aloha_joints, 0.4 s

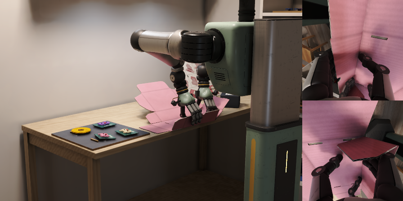R joints 96 34 -116 99 -66 11 -31, 487 -169 29, -15 9 -99, -99 -10 14, 50, tips 0 -35 145, 23 31 147, 0 32 147, -23 34 147. L joints 93 7 -115 89 -59 22 1, 431 -43 29, -31 -16 -94, 94 10 -32, 30, tips 0 24 145, 23 -22 146, 0 -23 147, -23 -24 147. Torso joints 696. Base. Camera -1130 1235 563, 81 -54 -21, -55 -83 -1
[1.631, 0.128, -2.001, 1.560, -1.025, 0.391, 0.018, 0.23, 0.000, 0.024, 0.145, 0.023, -0.022, 0.146, 0.000, -0.023, 0.147, -0.023, -0.024, 0.147, 1.673, 0.594, -2.026, 1.733, -1.149, 0.187, -0.543, 0.39, 0.000, -0.035, 0.145, 0.023, 0.031, 0.147, 0.000, 0.032, 0.147, -0.023, 0.034, 0.147, 0.696, 0.000, 0.000, 0.000]

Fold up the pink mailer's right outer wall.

[1.628, 0.125, -2.003, 1.548, -1.027, 0.398, 0.016, 0.26, 0.000, 0.028, 0.147, 0.023, -0.022, 0.147, 0.000, -0.022, 0.147, -0.023, -0.021, 0.146, 1.693, 0.544, -2.055, 1.693, -1.130, 0.130, -0.533, 0.40, 0.000, -0.035, 0.145, 0.023, 0.036, 0.147, 0.000, 0.033, 0.147, -0.023, 0.034, 0.146, 0.696, 0.000, 0.000, 0.000]
